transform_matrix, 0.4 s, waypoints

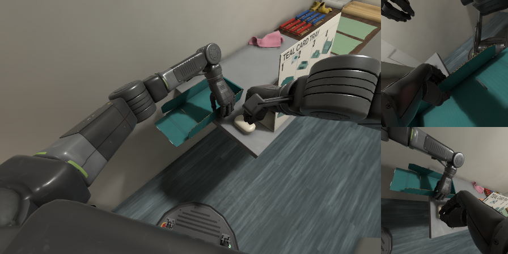R 385 -74 993, -1 0 -100, 91 42 0, 0, tips 14 43 124, 21 52 126, 4 52 125, -13 51 122, -27 53 109. L 523 16 833, 0 0 -100, 64 77 0, 18, tips 15 -31 124, 21 -64 125, 3 -63 125, -13 -65 122, -28 -66 109. Base. Head 14 52. Camera 99 17 1336, 54 15 -83, 24 -97 -2
right matrix: -0.420 0.908 -0.006 0.385 0.908 0.420 0.002 -0.074 0.004 -0.004 -1.000 0.993; gripper: 0.000; thumb: 0.014 0.043 0.124; index: 0.021 0.052 0.126; middle: 0.004 0.052 0.125; ring: -0.013 0.051 0.122; little: -0.027 0.053 0.109
left matrix: -0.768 0.640 -0.003 0.523 0.640 0.768 0.002 0.016 0.004 0.000 -1.000 0.833; gripper: 0.018; thumb: 0.015 -0.031 0.124; index: 0.021 -0.064 0.125; middle: 0.003 -0.063 0.125; ring: -0.013 -0.065 0.122; little: -0.028 -0.066 0.109
base: 0.000 0.000 0.000
head: 0.245 0.909

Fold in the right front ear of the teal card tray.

right matrix: -0.423 0.906 -0.004 0.385 0.906 0.423 -0.001 -0.073 0.001 -0.004 -1.000 0.993; thumb: 0.015 0.046 0.123; index: 0.021 0.049 0.125; ring: -0.012 0.051 0.122; little: -0.027 0.054 0.109
left matrix: -0.775 0.632 -0.003 0.524 0.632 0.775 0.002 0.016 0.003 0.000 -1.000 0.846; gripper: 0.024; thumb: 0.015 -0.026 0.124; index: 0.021 -0.068 0.125; middle: 0.004 -0.067 0.125; ring: -0.012 -0.068 0.122; little: -0.027 -0.070 0.109
